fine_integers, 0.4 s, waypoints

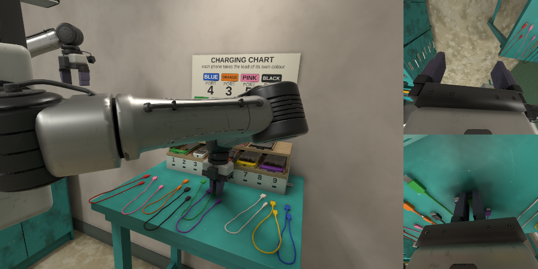R 552 -213 15, 0 0 -100, 6 -100 0, 11. L 400 366 358, 0 1 -100, 16 -99 -1, 94. Base. Camera -54 -552 383, 80 54 -24, 56 -82 3
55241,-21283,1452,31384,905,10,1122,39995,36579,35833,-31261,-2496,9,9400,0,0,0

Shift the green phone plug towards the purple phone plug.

55168,-21045,1431,31388,1070,7,2722,39984,36566,35790,-31265,-2500,14,9400,-5,0,1
